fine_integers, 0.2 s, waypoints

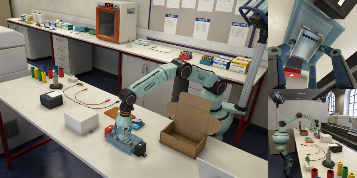R 519 -449 949, 9 -5 -99, 93 -35 11, 51, tips 0 -58 147, 17 11 147, -18 12 148. Base. Camera 1445 -110 1697, -87 -27 -41, -32 95 5
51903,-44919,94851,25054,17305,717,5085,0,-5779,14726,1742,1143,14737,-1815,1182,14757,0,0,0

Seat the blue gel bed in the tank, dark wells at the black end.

51903,-44918,94351,25060,17301,723,3602,0,-4556,14729,1302,351,14449,-1407,332,14467,-14,-3,0
